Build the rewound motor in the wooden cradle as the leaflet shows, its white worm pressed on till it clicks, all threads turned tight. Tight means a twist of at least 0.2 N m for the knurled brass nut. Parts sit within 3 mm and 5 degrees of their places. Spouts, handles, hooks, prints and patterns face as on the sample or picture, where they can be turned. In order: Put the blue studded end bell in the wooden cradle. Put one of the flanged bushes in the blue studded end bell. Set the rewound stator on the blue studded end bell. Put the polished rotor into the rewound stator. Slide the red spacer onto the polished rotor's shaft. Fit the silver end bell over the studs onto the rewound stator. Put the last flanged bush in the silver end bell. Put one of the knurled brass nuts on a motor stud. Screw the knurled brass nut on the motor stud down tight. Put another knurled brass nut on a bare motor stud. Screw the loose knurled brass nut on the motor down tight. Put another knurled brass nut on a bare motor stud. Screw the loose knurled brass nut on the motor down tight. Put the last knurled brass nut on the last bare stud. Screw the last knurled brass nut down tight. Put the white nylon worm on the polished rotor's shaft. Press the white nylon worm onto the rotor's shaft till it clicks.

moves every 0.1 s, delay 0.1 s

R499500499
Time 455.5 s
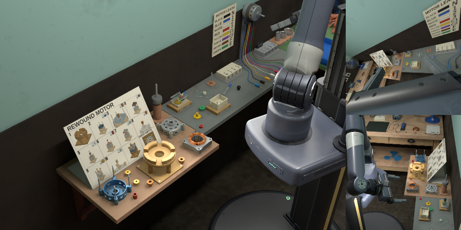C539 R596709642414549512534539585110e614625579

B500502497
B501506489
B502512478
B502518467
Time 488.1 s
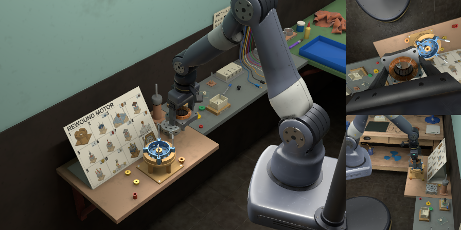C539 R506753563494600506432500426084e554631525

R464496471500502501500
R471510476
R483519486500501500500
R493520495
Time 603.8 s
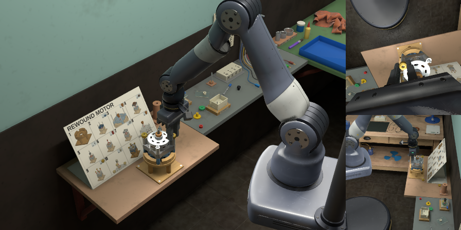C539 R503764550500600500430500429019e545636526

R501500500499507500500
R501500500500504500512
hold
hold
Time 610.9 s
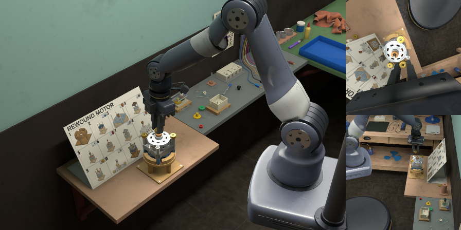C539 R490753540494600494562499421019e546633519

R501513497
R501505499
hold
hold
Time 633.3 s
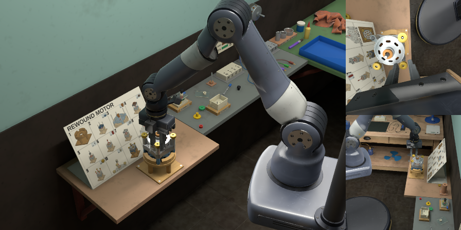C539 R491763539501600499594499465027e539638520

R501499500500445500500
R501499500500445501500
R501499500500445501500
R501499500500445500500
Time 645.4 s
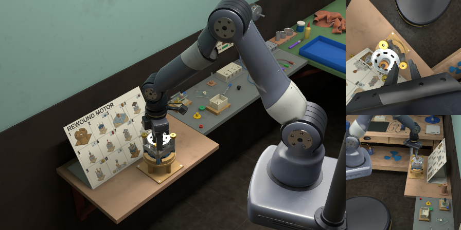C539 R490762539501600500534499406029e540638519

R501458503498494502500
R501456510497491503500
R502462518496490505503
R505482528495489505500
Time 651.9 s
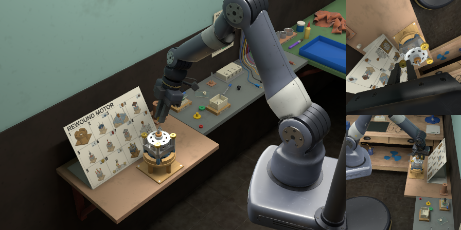C539 R491757563470594482547499412018e550638536

R500504499
hold
hold
hold
R501502500
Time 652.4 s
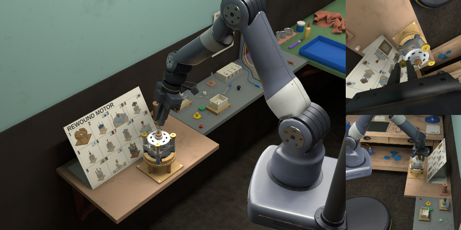C539 R491758563470594483546499411018e549638536

R500505500
R500506500
R500505500
R501505500
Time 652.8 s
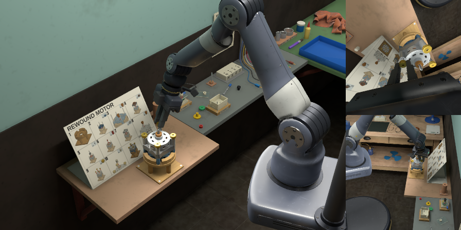C539 R491760563470594483546499411018e548639537

R501506500
R501503500
R500501500
hold
hold
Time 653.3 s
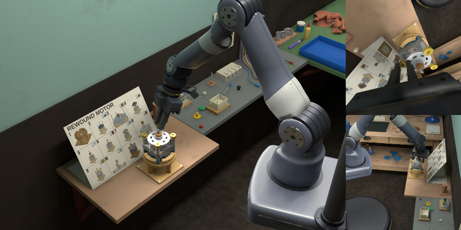C539 R491762563470594483546499411018e547640538

R500501500500500500513
hold
hold
hold
R501499499500500499500
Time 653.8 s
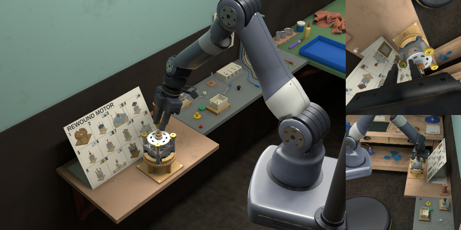C539 R491762563470594483546499411031e547641538

R501500499502500496500
R502500500504500492500
R502500501506500488500
R502500500508500486500
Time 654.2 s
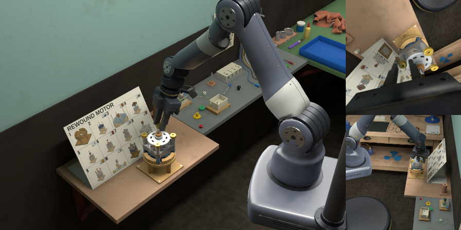C539 R491763563478597487546498411031e545641536

R502500500508500486500
R502499501507500488500
R502499501505500491500
R502500500503500495500
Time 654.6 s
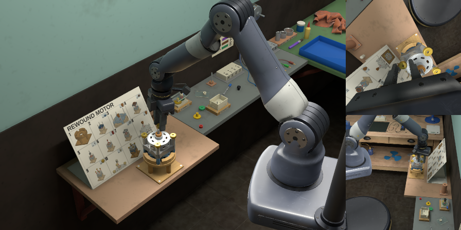C539 R492763563497600498546499411031e541642532

hold
R501499500
R501499500500500500480
hold
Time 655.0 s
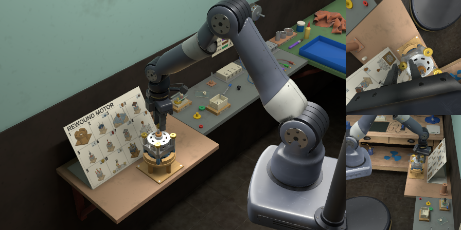C539 R492763563500600500546500411030e540642532

hold
hold
hold
hold
R500500499499522500490
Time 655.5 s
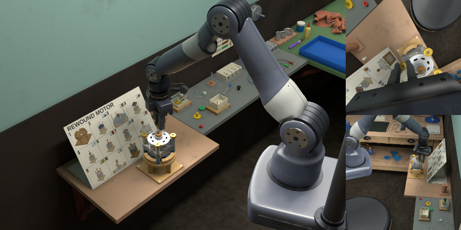C539 R492763563500600500546500411018e540642532

R500500499499544500500
R500500499500551500500
R500500500500552500500
R500500500499553501500
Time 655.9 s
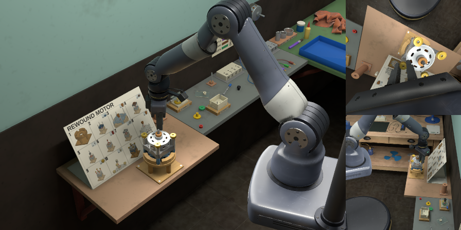C539 R492763563501600500476500403018e540642532

R500500500500553501500
R500500500500553500500
R501500500500552501500
R501500500500552501500
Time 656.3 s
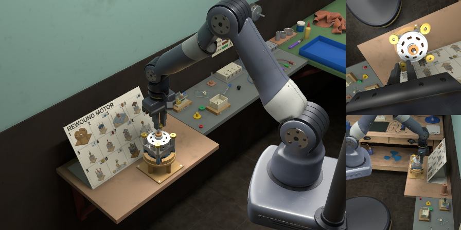C539 R492763563501600500414501449018e540642532

R501500501500553501500
R501500501500553501500
R501500501500553500500
R501500501500552500500
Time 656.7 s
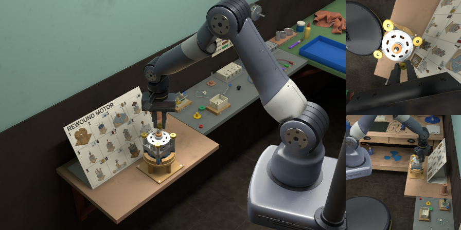C539 R492763563501600500404501527018e540642532

R502500501500552500500
R502500501500552500500
R502500500500553500500
R502500500500553500500
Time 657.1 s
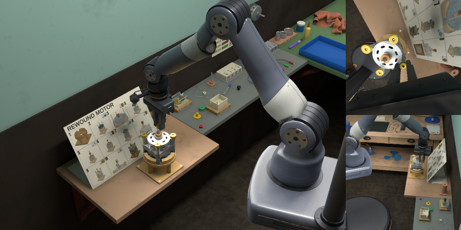C539 R491763563501600500452501588018e540643532

R502500500500552500500
R502500500500553500500
R502500500500548500510
R502500500500530500509
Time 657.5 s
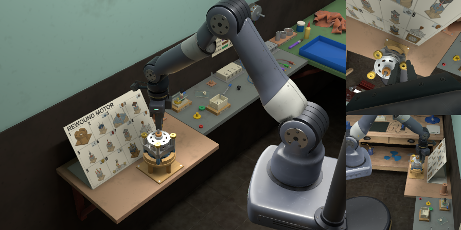C539 R492763563501600499527500596022e540643532

hold
hold
hold
hold
R501499500500477500500
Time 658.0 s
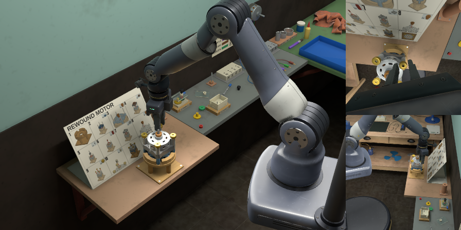C539 R492763563501600499535500594027e540643532

R501499500500454500500
R501499500500446500500
R501499500500445500500
R501500499500445500500
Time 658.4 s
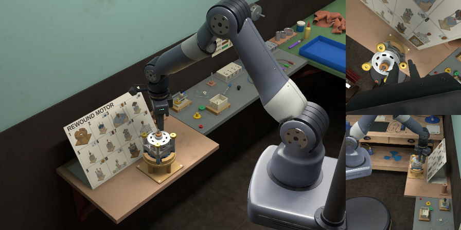C539 R492763563502600500471501596027e540643532

R500500499500445501500
R500499500500446501500
R501499501500445500500
R501500500500445500500
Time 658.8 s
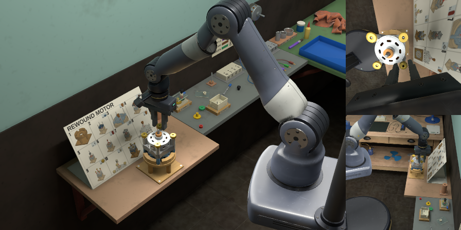C539 R492763563501600500406501533027e540642532

R501500500500445500500
R501499500500445500500
R501499500500445500500
R501499499500445500500
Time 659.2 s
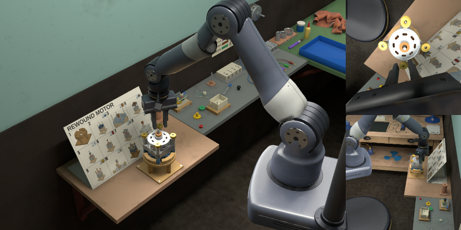C539 R492763563501600500412500452027e540642532

R501500499500444500500
R501500500500444500500
R501500500500445500500
R501499500500445500500
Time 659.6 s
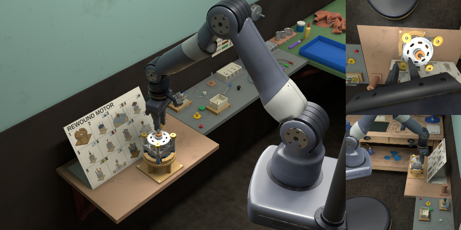C539 R492763563500600499477500403027e540642532

R500499500500445500500
R500499500500446500500
R501500499500445500500
R501499500500445501500
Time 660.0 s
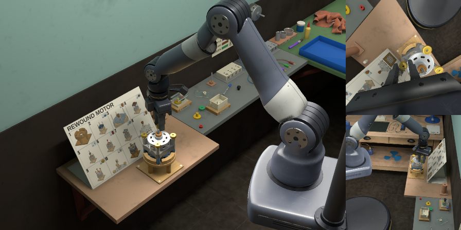C539 R492763563501600499557499418027e540643532

R501499500500445501500
R501499500500446500500
R501500500500445500500
R501500500500445500500
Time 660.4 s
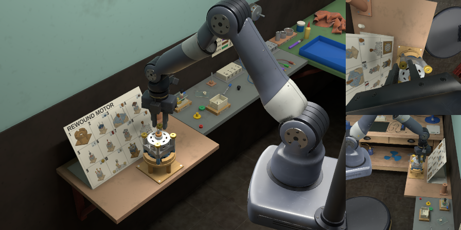C539 R492763563501600499599499487027e540643532

R501499500501445500500
R500499500500444501500
R500499500500448500500
R501499500500468500500
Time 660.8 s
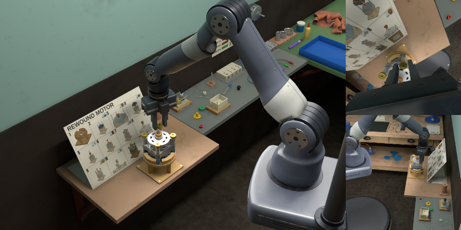C539 R492763563502600499577499563027e540643532

hold
R501500500500499500500
R501500500500500500482
hold
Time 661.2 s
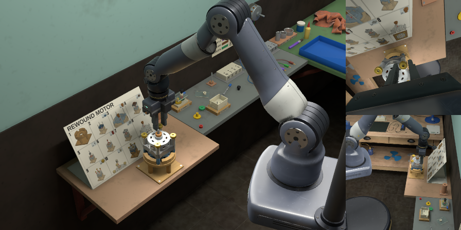C539 R492763563502600499571499571022e540643532

hold
R501499500
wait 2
R501499500500523500500
R501499500500547500500
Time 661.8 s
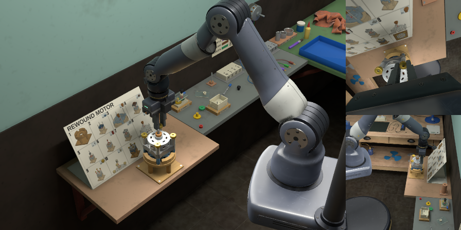C539 R492763563502600499574500567019e540643532

R501499500500554500500
R501499500500554500500
R501499500500555500500
R501499500500555500500
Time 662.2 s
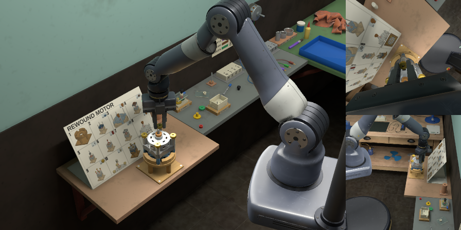C539 R492763563501600499600499492019e540643532

R501499500500555500500
R501499500500555500500
R501499500500555500500
R502499500500555500500
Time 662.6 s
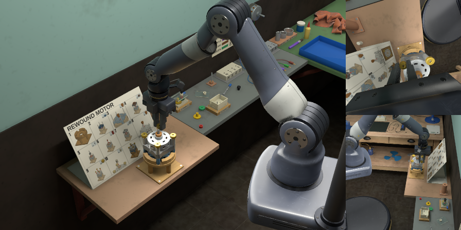C539 R492763563500600499560499420019e540643532

R502499500500555500500
R502499500500555500500
R502499500500555500500
R502499500500555500500
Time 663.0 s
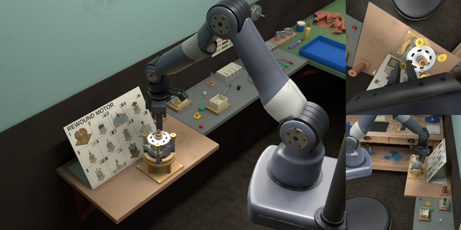C539 R491763563500600500482500402019e540642532

R502499500500555500500
R502499500500555500500
R502499499500555500500
R501499499500555500500
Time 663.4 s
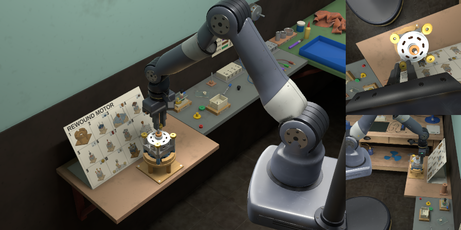C539 R492763563500600500415500448019e540642532

R501499499500556500500
R501499499500556500500
R501499500500555500500
R501499500500555500500
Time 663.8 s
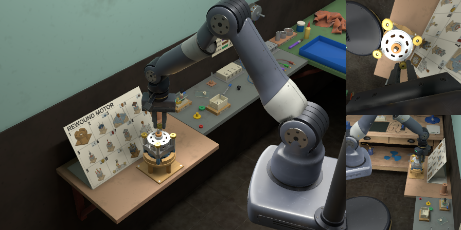C539 R492763563501600500404501528019e540643532

R501499500500555500500
R501499499500556500500
R501499499500555500500
R501499500500555501500
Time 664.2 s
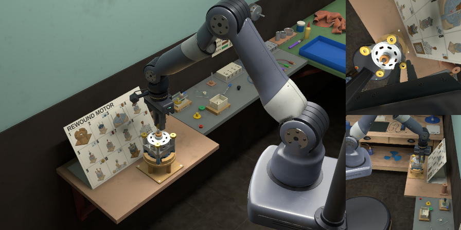C539 R492763563502600500457501590019e540643532

R501499500500554501500
R501499500500551500510
R501499500500532500508
R501499500500512500500
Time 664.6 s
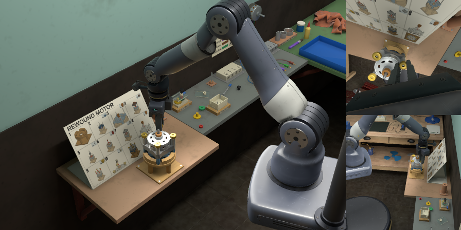C539 R492763563502600499531500595024e540643532

hold
hold
hold
R501499500500476501500
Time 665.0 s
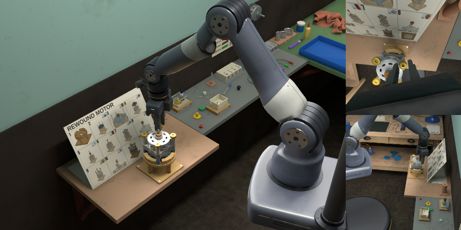C539 R492763563502600499536500593027e540643532

R501499500500453501500
R501499500500446500500
R500500499500446500500
R500500499500445500500
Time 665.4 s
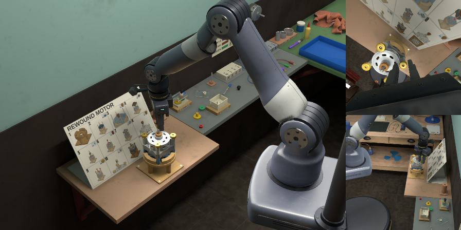C539 R492763563501600500461501592027e540643532

R501500500500445500500
R501499500500444500500
R501499500500445500500
R501499500500445500500
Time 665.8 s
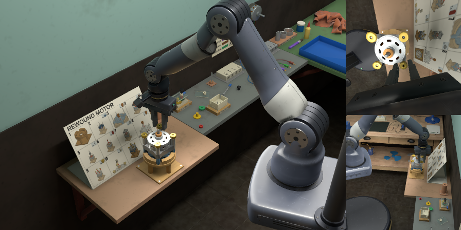C539 R492763563501600500405501532027e540643532

R501499500500446500500
R501499500500445500500
R501500500500445500500
R501500500500446500500
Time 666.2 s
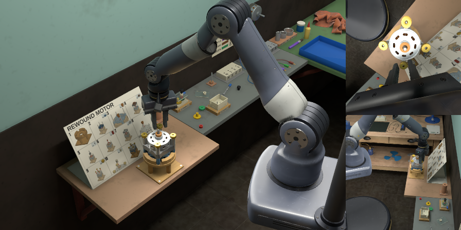C539 R492763563501600500413501452027e540642532

R501500500500445500500
R500499499500445500500
R500499499500445500500
R501499500500445500500
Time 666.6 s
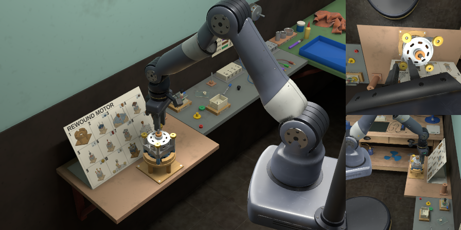C539 R492763563500600500477500403027e540642532

R501499500500445500500
R501500500500446500500
R501500500500445500500
R501499500500445500500
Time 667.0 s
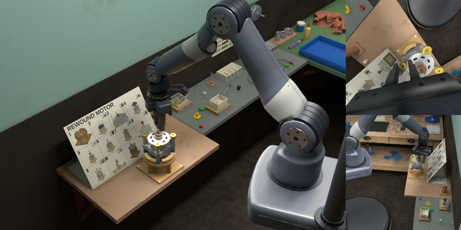C539 R492763563500600499557499418027e540643532

R501499500500445500500
R501499500500445500500
R500500500500445500500
R500500500500445500500
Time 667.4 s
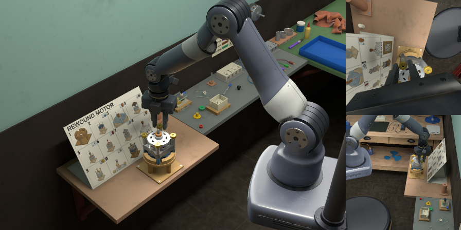C539 R492763563501600499599499488027e540643532

R501499500500446500500
R501499500500445501500
R501499499500449501500
R501499500500468500500
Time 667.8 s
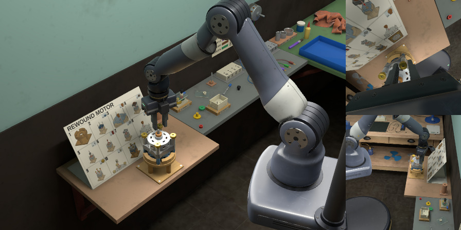C539 R492763563501600499577500564027e540643532

hold
hold
R501499499500500500483
hold
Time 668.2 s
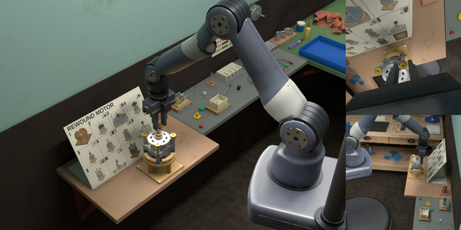C539 R492763563502600499571499571021e540643532

hold
R501500500
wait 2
R501500500500523500500
R501500500500547500500
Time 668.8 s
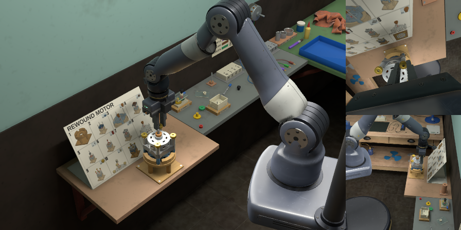C539 R492763563502600499574499568019e540643532

R501500500500555500500
R501500500500554500500
R501500500500555500500
R501500500500555500500
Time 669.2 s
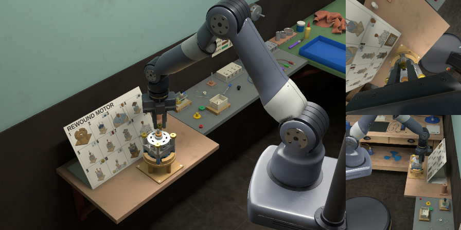C539 R492763563501600499600499492019e540643532

R501500500500555500500
R501500500500555500500
R502500500500555500500
R502500500500555500500
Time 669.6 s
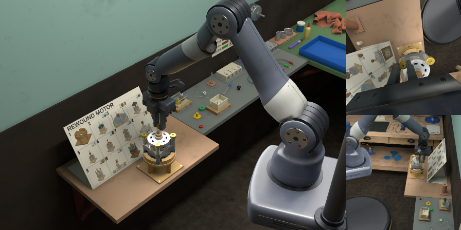C539 R491763563500600499561499421019e540643532

R502500500500555500500
R502500500500555500500
R502500500500555500500
R502500500500555500500
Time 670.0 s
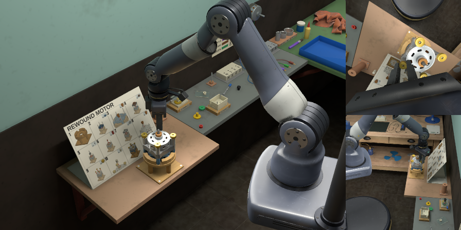C539 R491763563500600500481500402019e540642532

R502500500500554500500
R502500499500555500500
R502500499500555500500
R502500499499556500500
